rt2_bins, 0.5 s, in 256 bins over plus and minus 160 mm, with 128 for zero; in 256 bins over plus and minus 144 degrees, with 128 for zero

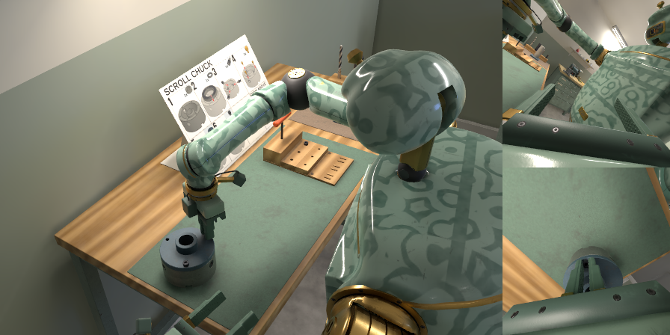R 475 -116 87, 0 0 -100, -83 56 0, 11. L 300 109 175, -41 -89 21, -75 46 47, 110. Base. Camera 51 568 897, 32 -72 -62, -92 -39 -2

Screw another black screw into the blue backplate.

0 128 128 127 128 128 75 255 128 128 128 128 128 128 0 128 128 128
